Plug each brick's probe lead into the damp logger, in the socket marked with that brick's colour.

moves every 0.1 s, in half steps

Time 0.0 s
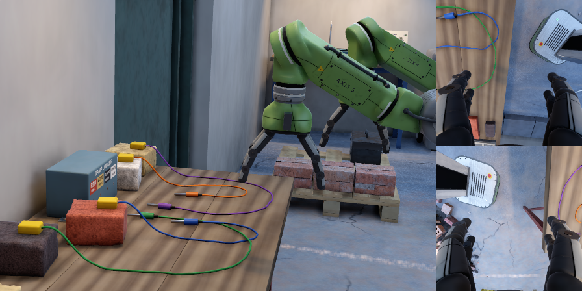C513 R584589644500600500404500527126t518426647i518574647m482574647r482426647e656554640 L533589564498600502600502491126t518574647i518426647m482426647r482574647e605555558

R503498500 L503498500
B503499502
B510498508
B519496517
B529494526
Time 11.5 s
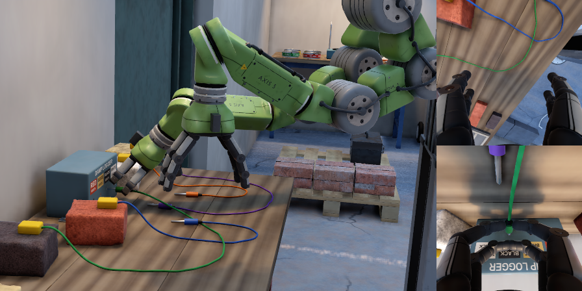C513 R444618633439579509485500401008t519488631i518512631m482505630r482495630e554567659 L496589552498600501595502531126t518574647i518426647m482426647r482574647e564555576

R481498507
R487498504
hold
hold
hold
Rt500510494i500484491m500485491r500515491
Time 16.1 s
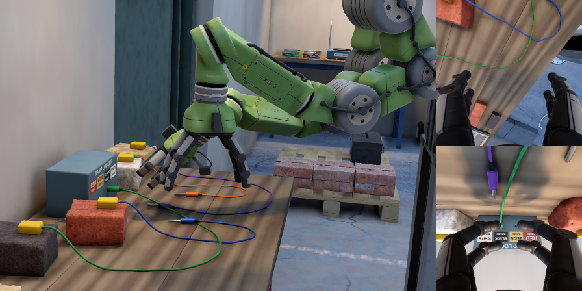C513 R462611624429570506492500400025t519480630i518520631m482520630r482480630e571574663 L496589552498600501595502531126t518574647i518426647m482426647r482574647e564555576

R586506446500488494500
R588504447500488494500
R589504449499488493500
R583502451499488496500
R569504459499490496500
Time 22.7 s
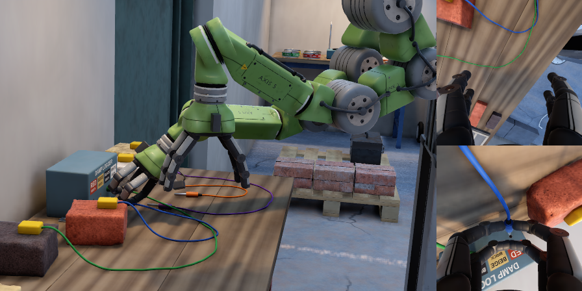C513 R446619610432571482481459411008t518488630i518512631m482505631r482495631e557572658 L496589552498600501595502531126t518574647i518426647m482426647r482574647e564555576

R476496506t500518488i500473480
R479496507i500473479
R481498507
R480496505
R482498504
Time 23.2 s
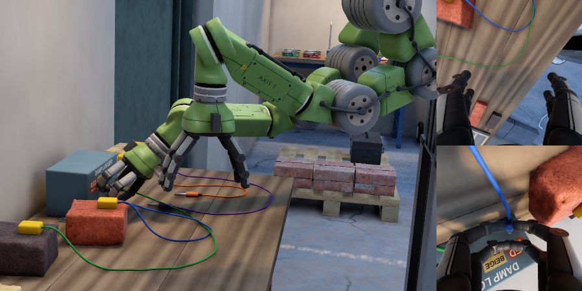C513 R439618612431570481484459410008t518488630i518512631m482505630r482495631e552570657 L496589552498600501595502531126t518574647i518426647m482426647r482574647e564555576

R487498504
hold
hold
hold
Rt500509494i500484491m500484490r500516490
R499498501t500500499i500499500m500499500r500501500
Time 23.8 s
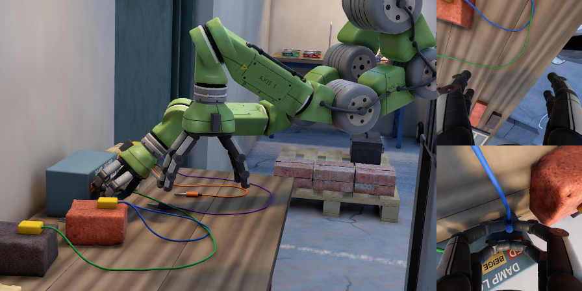C513 R438619612431570480484459410008t518488630i518512631m482505631r482495631e550569657 L496589552498600501595502531126t518574647i518426647m482426647r482574647e564555576

Rt500499500i500501500m500501500r500499500
Rt500498500i500502500r500499499
Rt500498500i500502500m500501499r500499499
R501498501501500501500t500497500i500503500m500502499r500498499
R511498500501502507500t500496501i500504500m500508500r500492500
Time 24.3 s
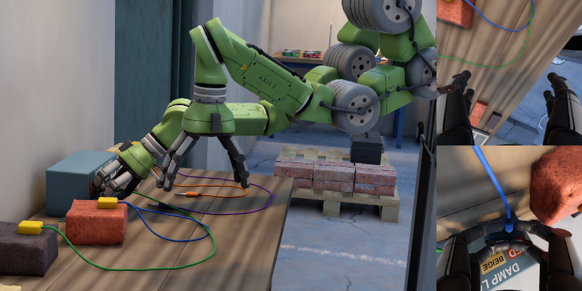C513 R437618612431569481484459410015t518484630i518515631m482508631r482492631e550569657 L495589552498600501595502531126t518574647i518426647m482426647r482574647e564555576

R521500499502506514500t500499501i500502500r500490500
R527502496502506517500t500501500i500499499r500493500
R524500496502506517500r500498500
R516500496
Ri500499500
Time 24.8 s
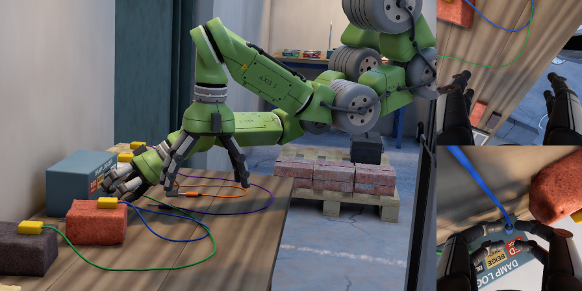C513 R442619611422561485485459410015t518485630i518515630m482515631r482485631e558574658 L496589552498600501595502531126t518574647i518426647m482426647r482574647e564555576

hold
hold
R503500503t500503500i500497500m500497499r500503500
R504500502t500505500i500495500m500495499r500505500
Ri500495500m500495500r500505500
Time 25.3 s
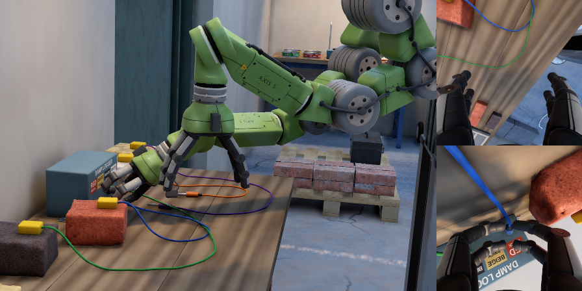C513 R442619611423561485485459410008t518488630i518512631m482512630r482488631e558574658 L496589552498600501595502531126t518574647i518426647m482426647r482574647e564555576

Rt500501499i500497498m500497498r500503498
Rt500507495i500487492m500487492r500513492
R501498501t500499500i500498499m500498499r500502499
R493496504t500504498i500493497m500494497r500507497
R483492508t500505498i500492496m500494497r500507497
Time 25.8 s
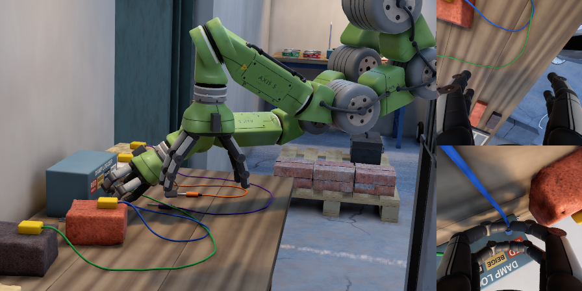C513 R441619611423562485485459410002t518490629i518508629m482506628r482494628e558574657 L496589552498600501595502531126t518574647i518426647m482426647r482574647e564555576

R474492511i500491496m500492496r500508496
R469494511t500506497i500490495m500491496r500508496
R467492512t500507497i500488494m500490495r500509495
R469490511m500491495
R476490509t500506498i500490496m500494497r500507496
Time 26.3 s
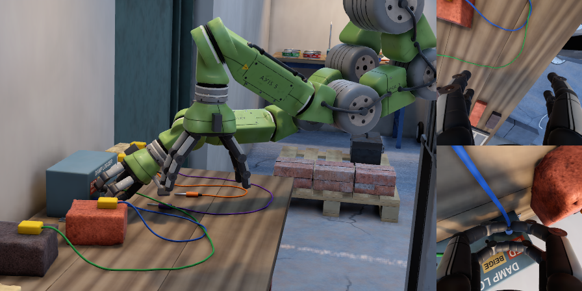C513 R438619612424563485484459410003t519490628i518509629m482505628r482494629e553571657 L496589552497600502595502531126t518574647i518426647m482426647r482574647e564555576

Rt500505499i500491497m500495498r500506497
Rt500504499
Ri500492497r500505497
R481490509i500492498m500496498
R501490504t500502500i500495499m500499499r500502498
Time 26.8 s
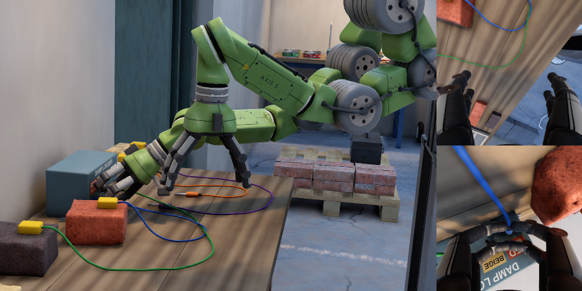C513 R438619612423562485485459410003t519491629i518509629m482506629r482494629e553571657 L496589552497600502595502531126t518574647i518426647m482426647r482574647e564555576

R525484501503502503500t500498502i500501501m500505501r500496501
R555466503511504497500t500495502i500505501m500509502r500492502
R580452512521506491500t500494501i500507501r500492501
R593460531527506488500i500505501r500494501
R599486549530506485500t500499500
